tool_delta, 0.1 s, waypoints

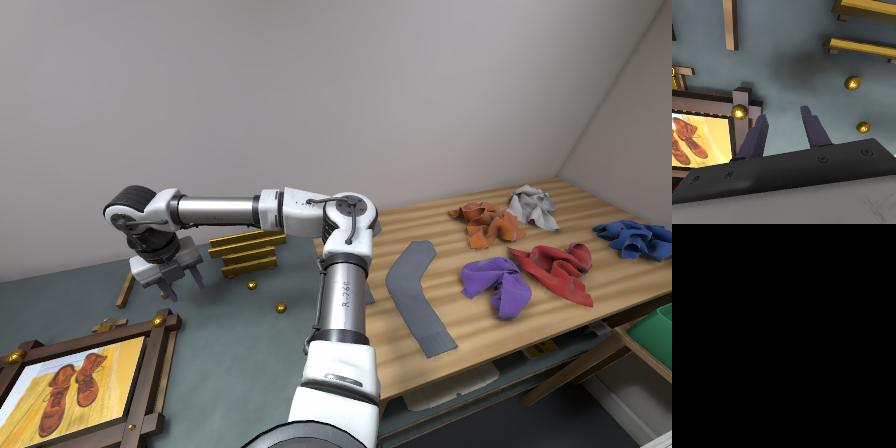R -337 475 343, 1 100 0, 79 -1 62, 46. Base. Camera 1424, 0 64 77, 100 0 0

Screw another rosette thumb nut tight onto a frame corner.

R495556501500499441500 B500500500
